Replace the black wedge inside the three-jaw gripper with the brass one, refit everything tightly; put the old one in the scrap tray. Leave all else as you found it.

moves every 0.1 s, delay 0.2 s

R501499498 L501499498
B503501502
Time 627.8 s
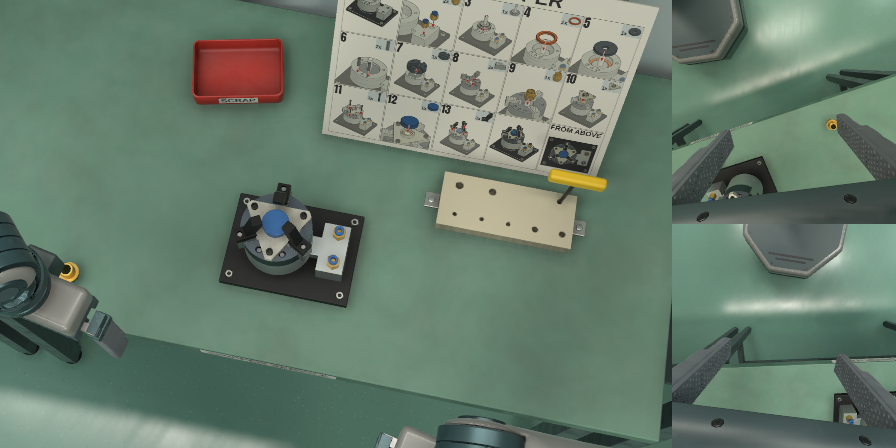C572 R532766263500600500407500537128e612712241 L424770307500600500407500537128e358695253

B511503507
R500500500 L500499500 B521507514
B532511521
B541514526
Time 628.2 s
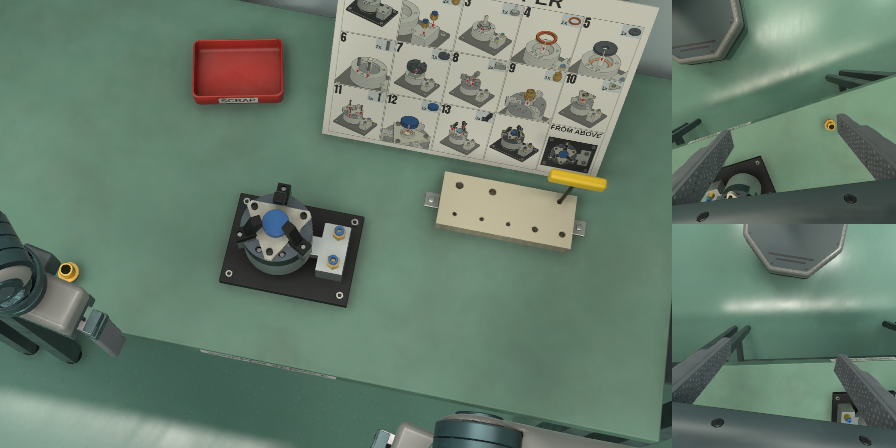C572 R531766265500600500407500536128e612712244 L423769308500600500407500536128e358695254

B548516531
B553518535
B556520537
B556520537
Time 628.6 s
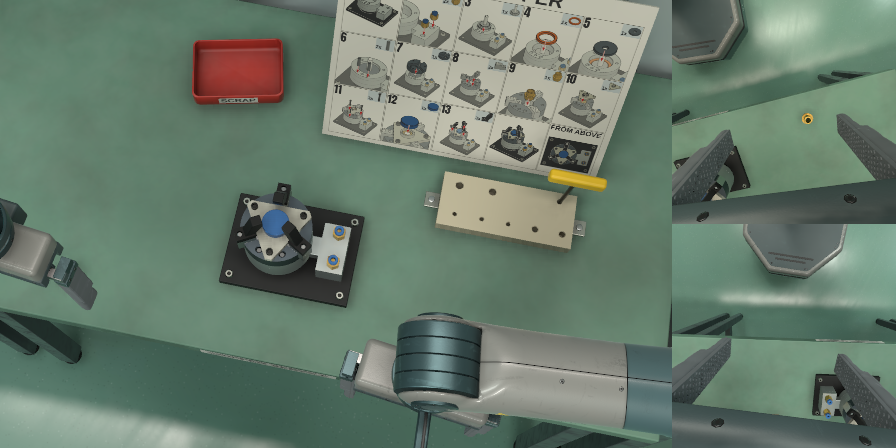C572 R523767288500600500404500528128e606713269 L412770322500600500404500528128e352694261

B554519535
B550517533
R502498497 B544515529
B536512524
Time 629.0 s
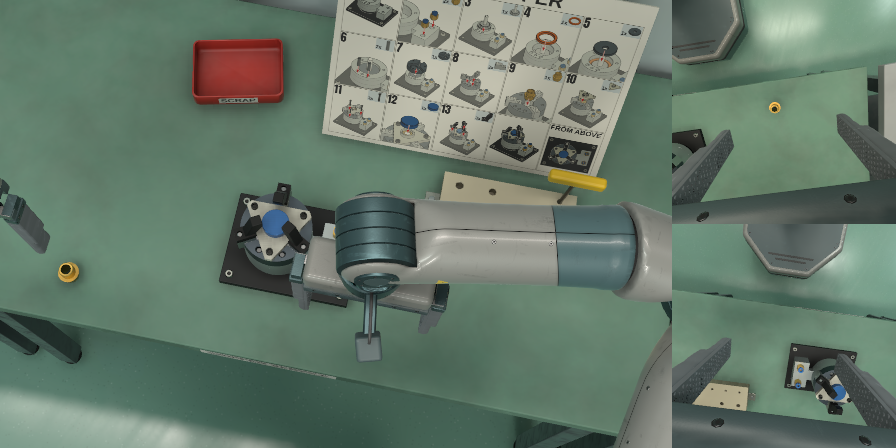C572 R509767315500600500402500518128e594712305 L396770337500600500402500518128e343695270

B526509517
B515505511
hold
hold
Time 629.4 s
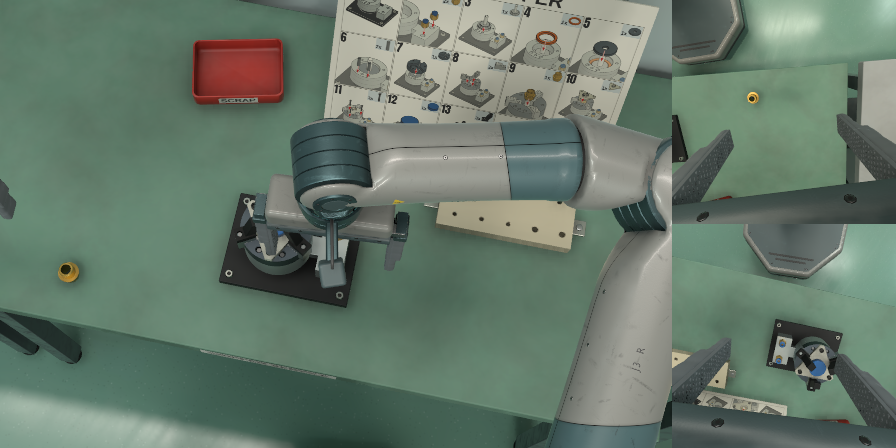C572 R500766330500600499401500512128e585712328 L385770345500600500401500512128e336695275

hold
hold
hold
hold
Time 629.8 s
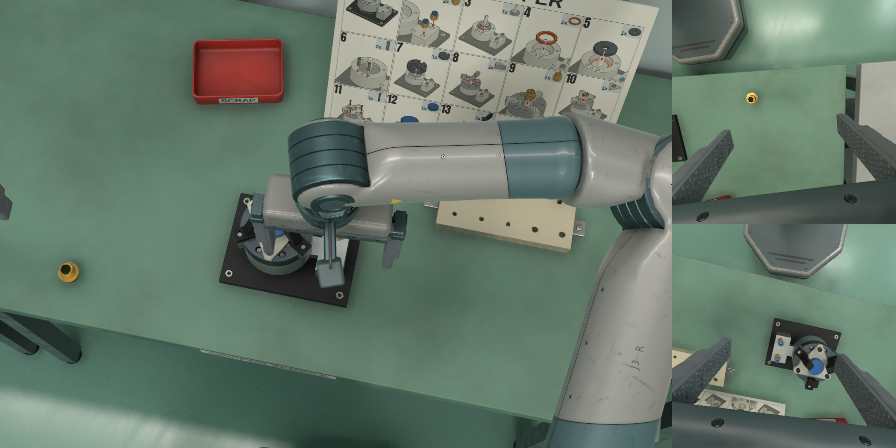C572 R500766330500600500401500512128e584712330 L385769344500600500401500511128e335695276

hold
hold
hold
hold
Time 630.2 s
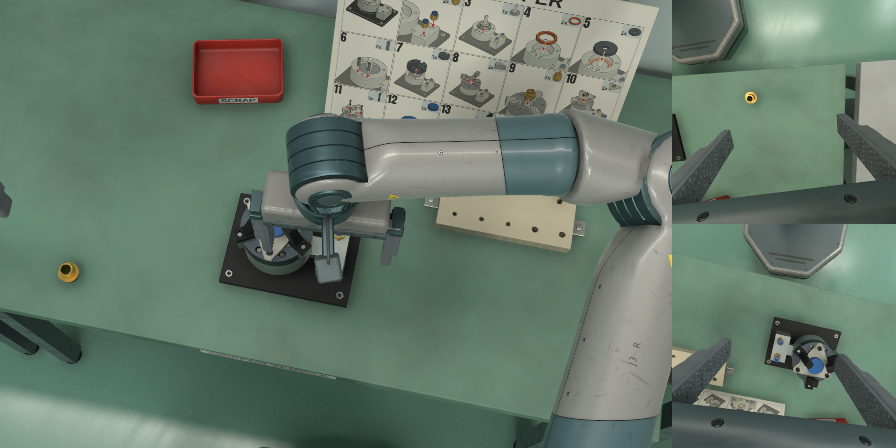C572 R500766330500600500401500512128e584712330 L385770345500600500401500511128e335695276

hold
hold
hold
L500498498
hold
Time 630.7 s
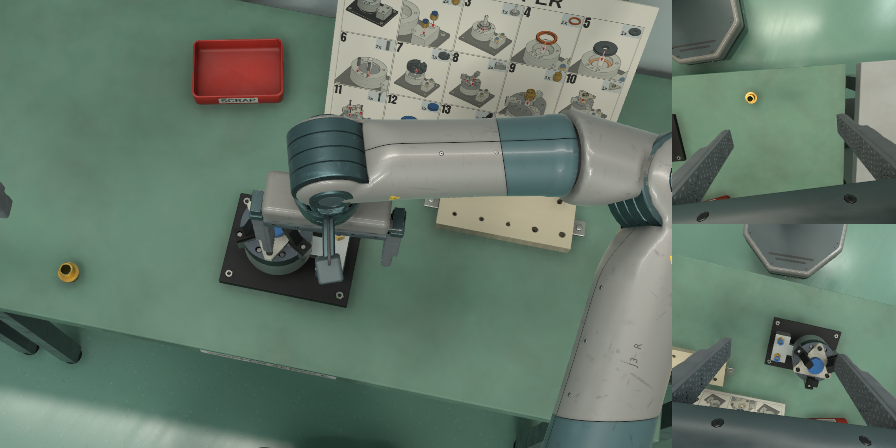C572 R500766330500600500401500512128e584712330 L385770345500600500401500511128e335695276

L498499497500499500500
L497499497501498500500
L495499496501498499500e498502495
L494499496501498499500e498501494
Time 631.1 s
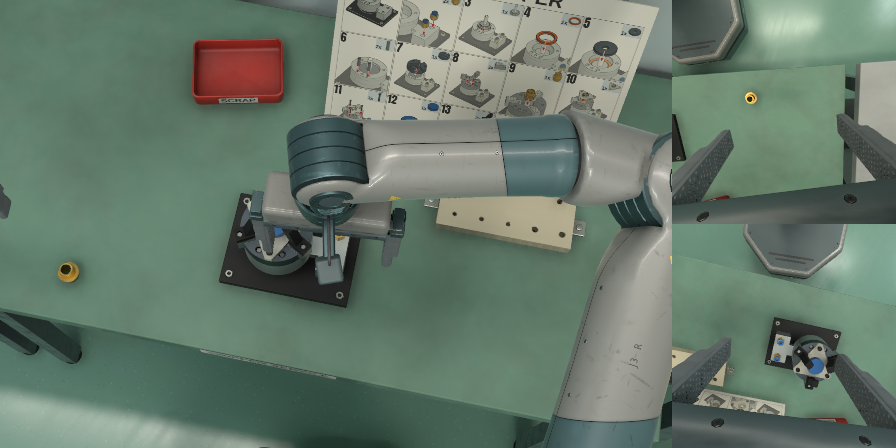C572 R500766330500600500401500512128e584712330 L385770345500600500401500511128e335695276

L494500495500497499500e497501493
L493500495501497499500e497503493
L493500494501496499500e496505492
L492500494501496499500e495506491
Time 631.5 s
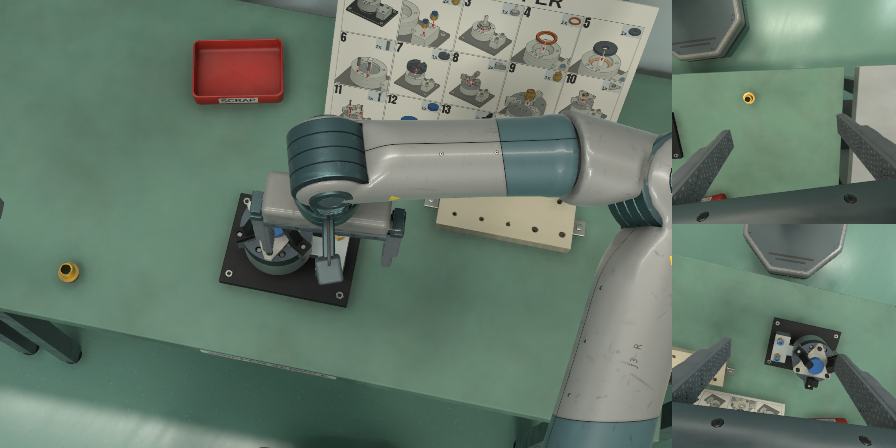C572 R500766330500600500401500512128e584712330 L382770344502600501400501508128e334696273

L492501493501496498500e495507490
L491502492500496498500e494508489
L492503492500496498500e494509489
L492503492501496498500e495509490
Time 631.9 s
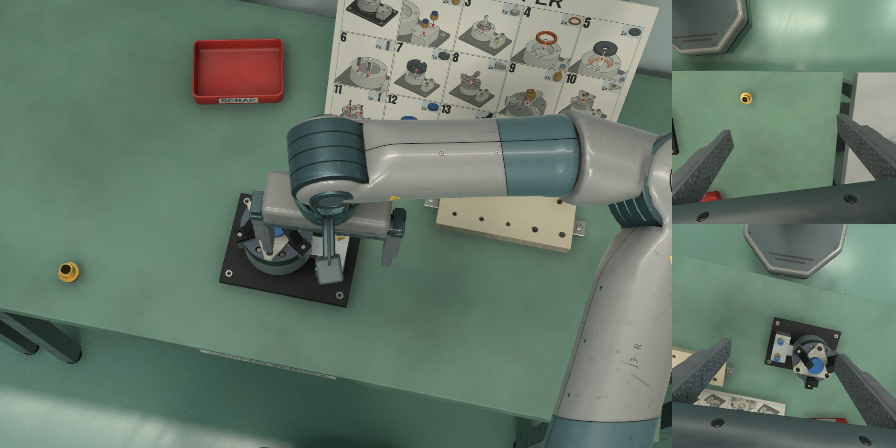C572 R500766330500600500401500512128e584712330 L379771342503600502400503503128e332699269

L493504493501496497500e494511489
L494505493501496497500e493513488
L495506492500496497500e494514491
L496507492500496497500e494515491
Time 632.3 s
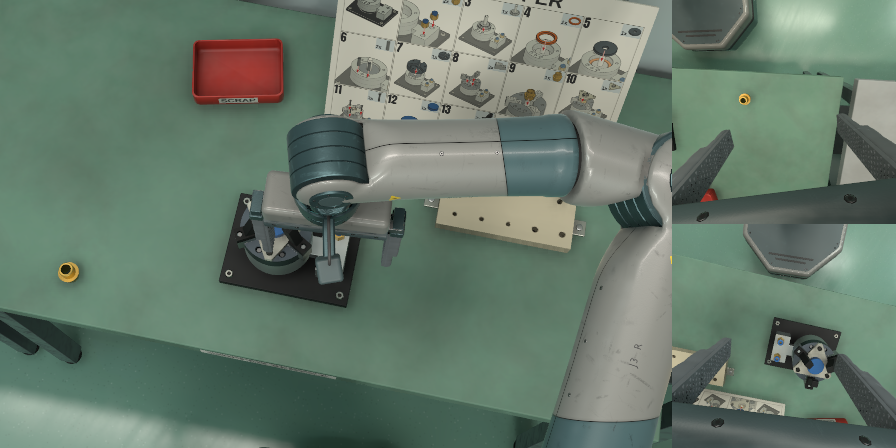C572 R500766330500600500401500512128e584712330 L376772340507600503400507499128e329703265

L497507493500496496500e494516491
L499508494501497496500e494519492
L501509495501497495500e494521493
L503510495501498496500e494523495
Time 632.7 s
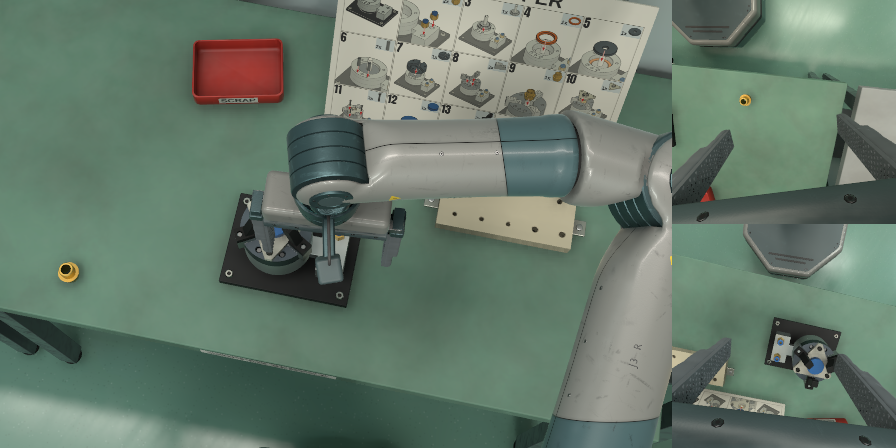C572 R500766330500600500401500512128e584712330 L375774338510599504401510495128e327708261

L505510496500498495500e495524498
L507511497500499495500e496525501
L509511498500499495500e496527502
L511510499500500495500e497528505
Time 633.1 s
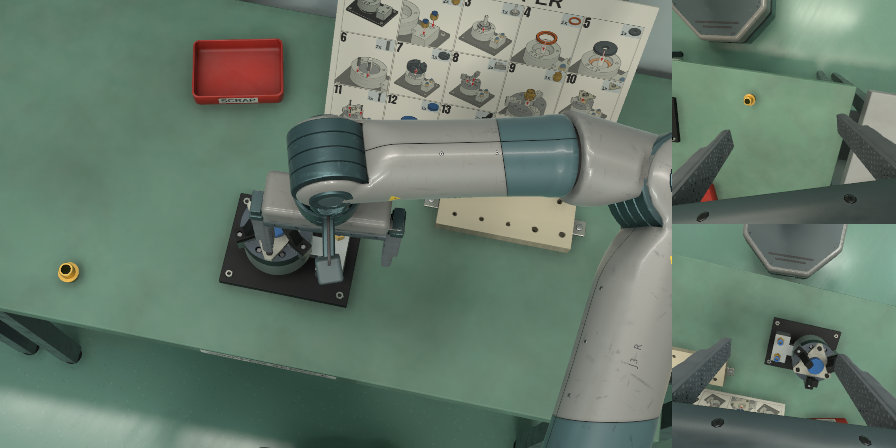C572 R500766330500600500401500512128e584712330 L376778337517598505402517492128e325715258

L514510500500500495500e497530507
L516510501500501495500e499528511
L518509503500501496500e499527512
L520508504500502496500e500524515
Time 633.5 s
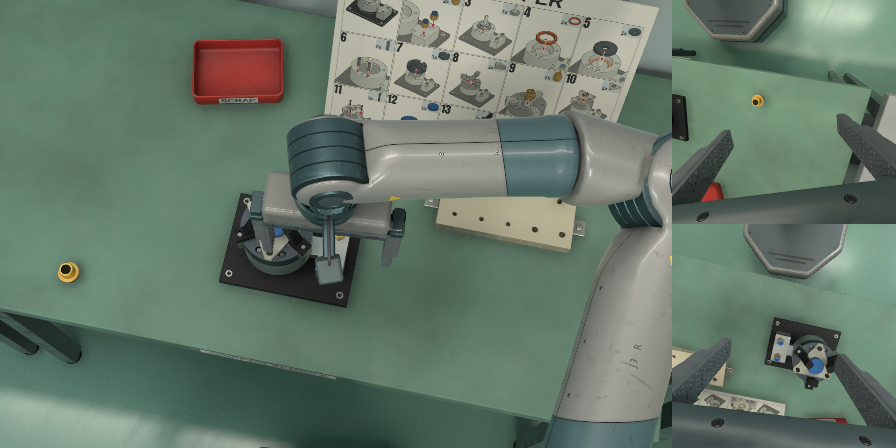C572 R500766330500600500401500512128e584712330 L379782337523597505403523491128e324723259

L521507505500503496500e502523517
L523506505500503496500e503522518
L524504506501503497500e504520520
Re499500500 L525503506501504498500e505517522
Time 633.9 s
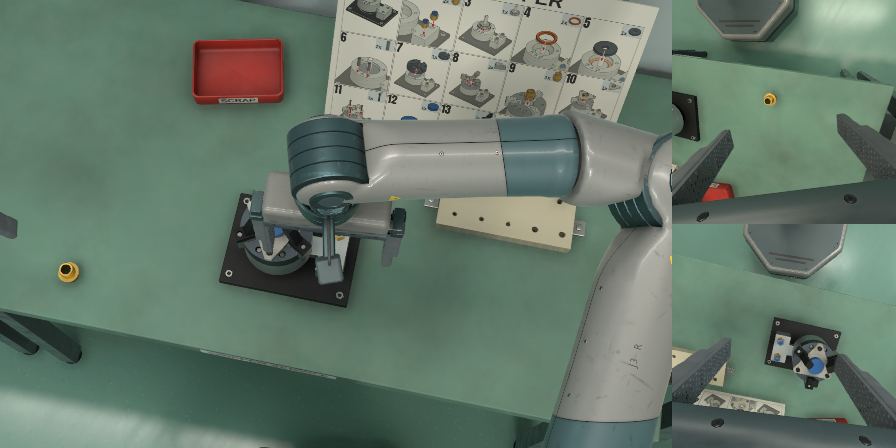C572 R500766330500600500401500512128e584712330 L386785339528596504404528494128e324731263

L526502507501505498500e505515524
L526501508500505498500e506512526
L528498509501506499500e507508529
L526498508501505500500e508504528
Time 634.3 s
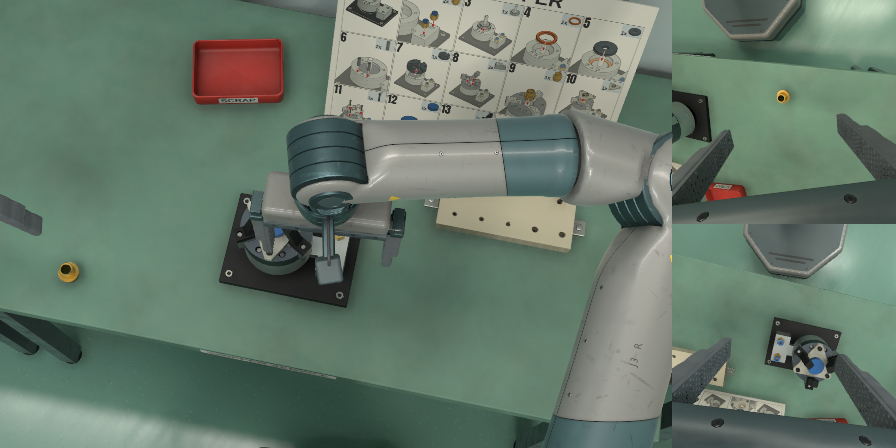C572 R500766330500600500401500512128e584712330 L393787341530595504405531498128e325736268

L525497507501506501500e507501526
L523495506501505501500e509499526
L523494506501505502500e509496527
L521494506501505502500e510495526
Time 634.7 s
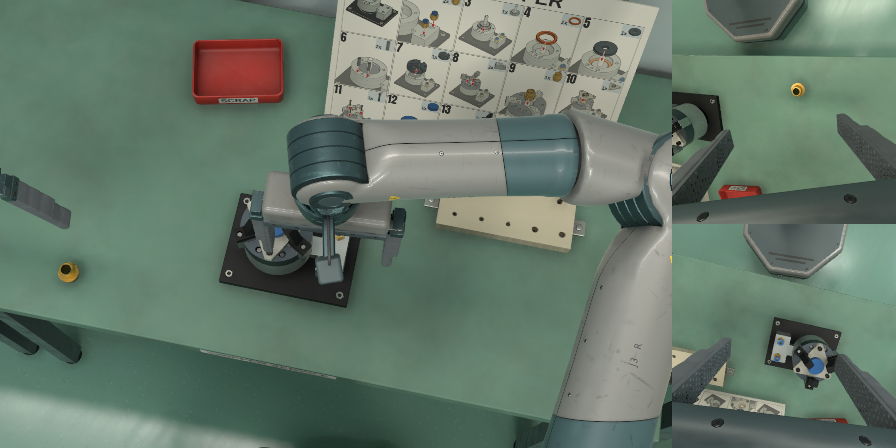C572 R500766330500600500401500512128e584712330 L402787344531595502405530504128e328738277

Re499501500 L520494505500505503500e510492525
L518493505500505503500e510491525
Re500500500 L516493504500504504500e510487523
L515492503500503504500e511485521
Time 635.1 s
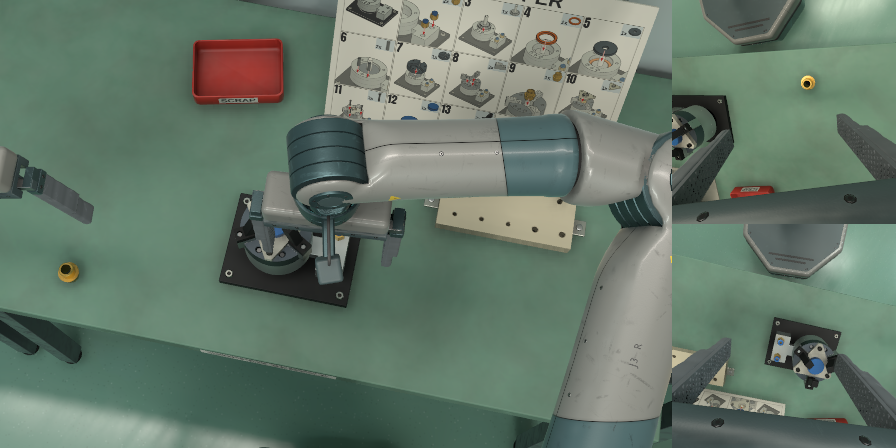C572 R500766330500600500401500512128e584712330 L408785347529596501405528509128e331737286

L513493502500503505500e510485520
L512493501500502505500e510484518
L510493501500502505500e510483517
L508493501500501505500e510481515
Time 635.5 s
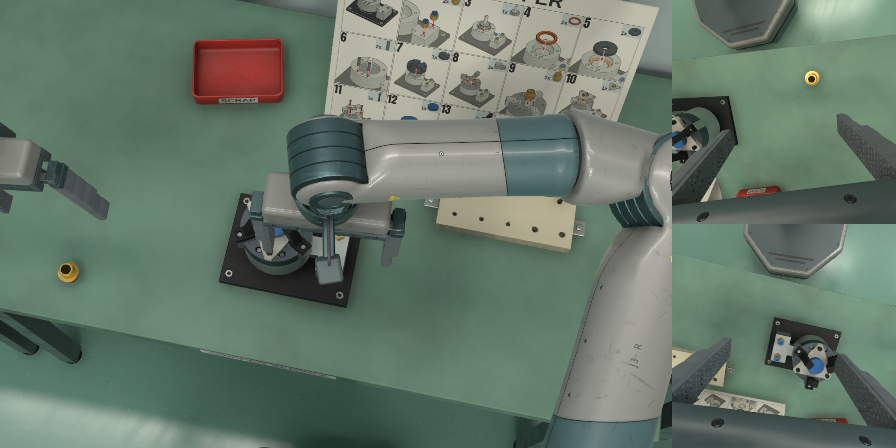C572 R500766330500600500401500512128e584712330 L413783348523597500404523514128e334732293

L506492501500501506500e510479514
L504492500500501506500e509481512
L502492500500501506500e509482511
L501492500500500506500e508481509
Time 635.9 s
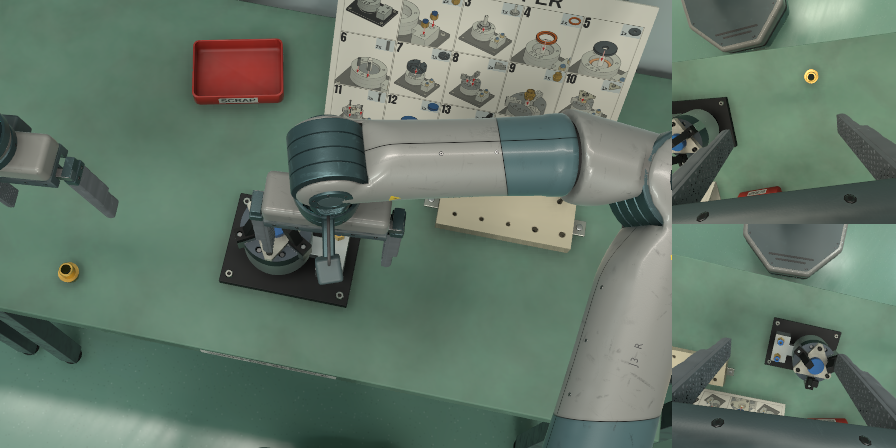C572 R500766330500600500401500512128e584712330 L416781349517599499403517515128e337726298

L500492500500500506500e508480508
L500492500500499505500e508481507
L499493500500499505500e507483506
L499493500500499505500e507485506
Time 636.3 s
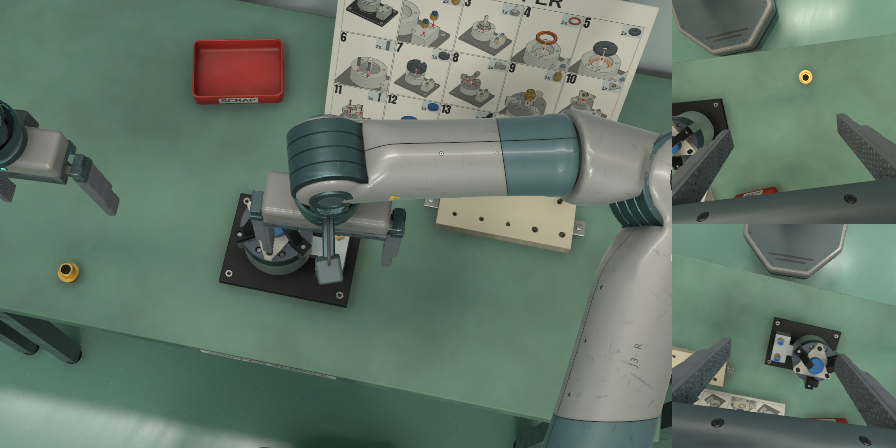C572 R500766330500600500401500512128e584712330 L416779349511599499402511515128e340719301

L498494500501500505500e507485505
L498493500501500504500e506488504
L498494499501499504500e504488502
L498495499e505488502
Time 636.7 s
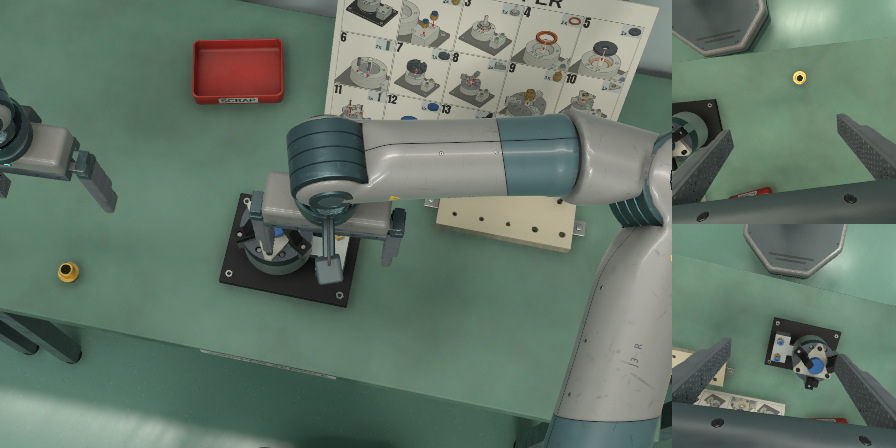C572 R500766330500600500401500512128e584712330 L415777350505600499401506515128e342714302

L499495499500499503500
L499496499
L499496499500500502500
hold
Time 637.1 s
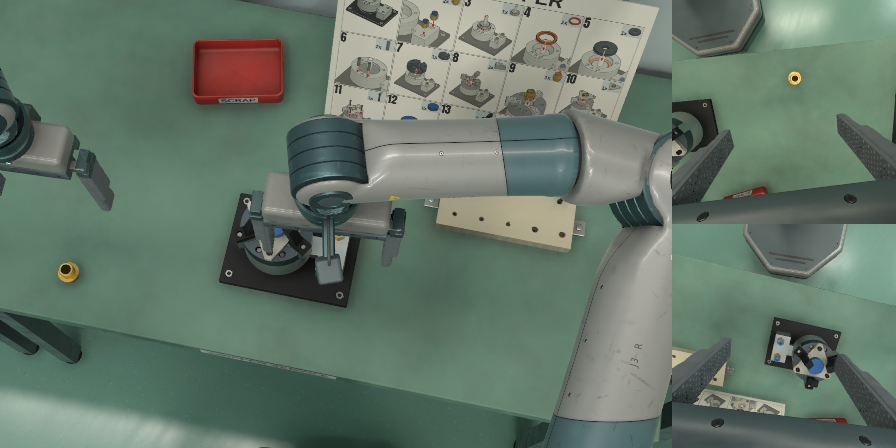C572 R500766330500600500401500512128e584712330 L414775350501600500401501514128e343710302

hold
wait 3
L502498498
hold
hold
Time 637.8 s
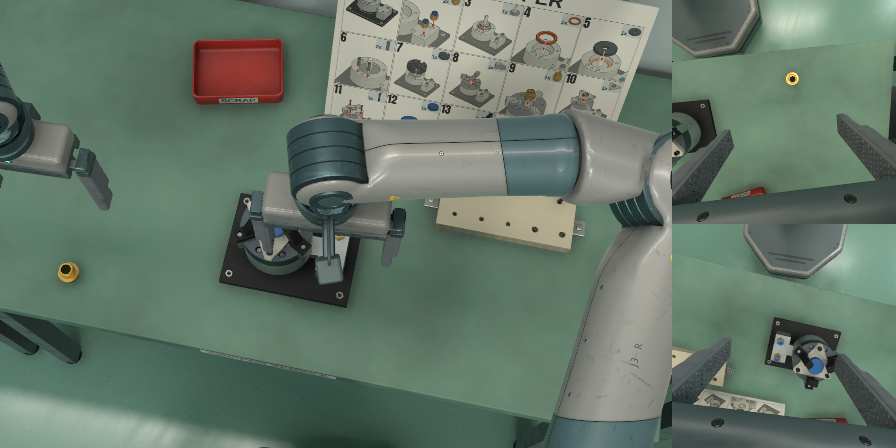C572 R500766330500600500401500512128e584712330 L414775350500600500401500514128e343709303

hold
R506501501500506500477 L509500500500500500460
R513503504500513500500 L518501501500500500460
R524506509500525500500 L533503504500500500460e523488525
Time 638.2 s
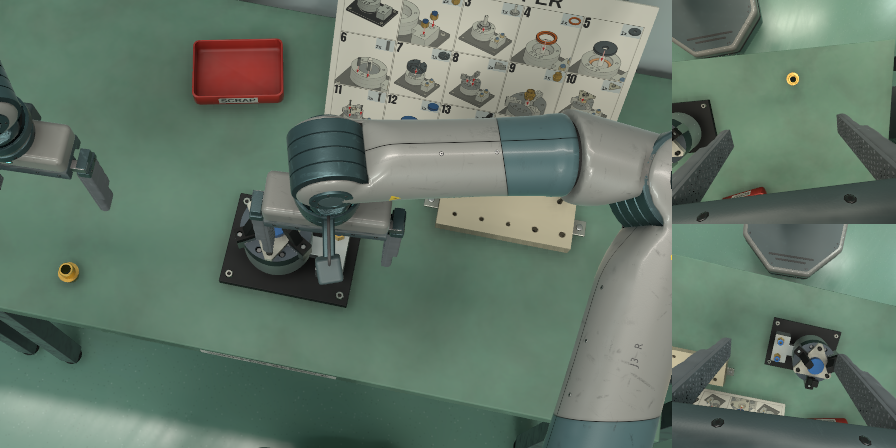C572 R500766330500600500401500512128e584712330 L414775350500600500401500514128e343709303

R534509513500534500500 L546505506500501500460
R541511516500542500500 L558507508500501500460
R544512517500546500500 L564508509500501500487
R545513518501548500500 L566509509501501500500e554488545
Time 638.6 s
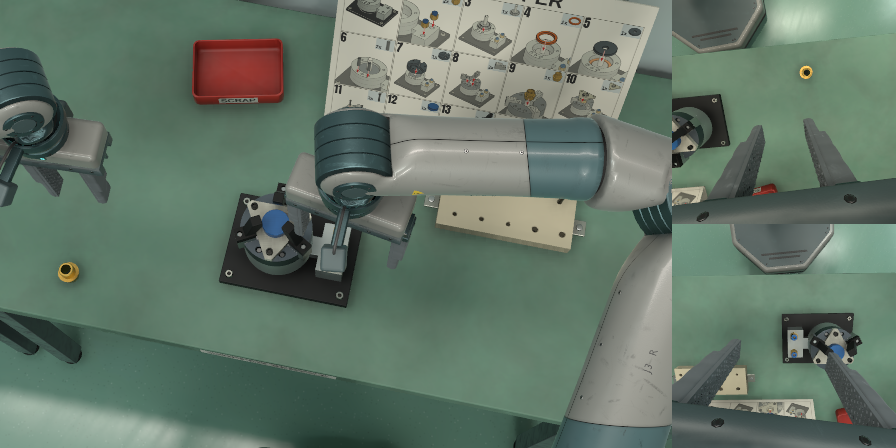C572 R508769334500600500408501540105e590712328 L425776352500600500401500514039e349705309

R545513518501549500500 L566509509501502500500e555489542
R545513518501549500500 L566509509e557491539
R545512518500549500500 L567509509e559497538
R545512519500548500500 L567510509500501499500e560499535
